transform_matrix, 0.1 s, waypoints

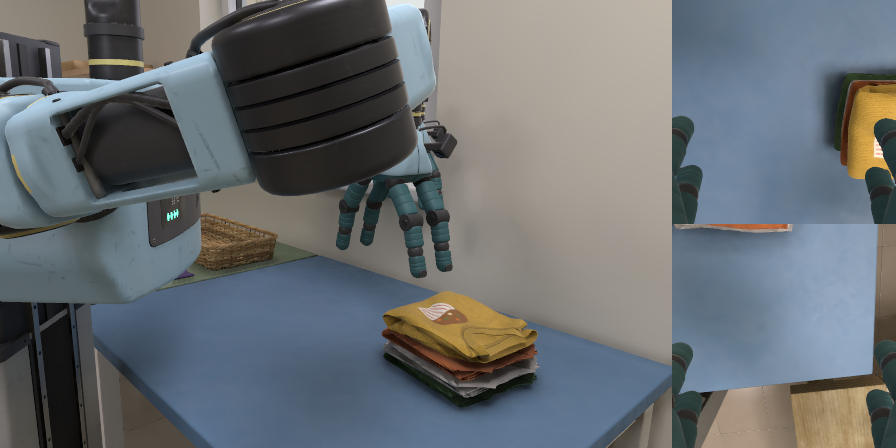R 376 -61 241, 0 1 -100, 59 -80 0, 112, tips 18 -66 131, 19 65 131, -19 66 131, -19 -66 131. L 430 324 241, 1 0 -100, 59 -80 1, 112, tips 18 65 131, 19 -65 131, -19 -65 132, -19 65 131. Base. Camera 333 -651 392, -3 98 -21, 100 3 1
right matrix: 0.805 0.593 0.004 0.376 0.593 -0.805 0.006 -0.061 0.007 -0.002 -1.000 0.241; gripper: 0.112; thumb: 0.018 -0.066 0.131; index: 0.019 0.065 0.131; middle: -0.019 0.066 0.131; ring: -0.019 -0.066 0.131
left matrix: 0.804 0.594 0.005 0.430 0.594 -0.804 -0.002 0.324 0.003 0.005 -1.000 0.241; gripper: 0.112; thumb: 0.018 0.065 0.131; index: 0.019 -0.065 0.131; middle: -0.019 -0.065 0.132; ring: -0.019 0.065 0.131
base: 0.000 0.000 0.000

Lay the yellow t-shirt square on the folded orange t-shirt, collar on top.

right matrix: 0.805 0.594 -0.002 0.369 0.594 -0.805 0.004 -0.065 0.001 -0.005 -1.000 0.242; thumb: 0.018 -0.067 0.131; middle: -0.019 0.065 0.131
left matrix: 0.804 0.595 -0.003 0.415 0.595 -0.804 0.004 0.342 0.000 -0.005 -1.000 0.242; thumb: 0.018 0.066 0.131; index: 0.019 -0.065 0.132; ring: -0.019 0.066 0.131
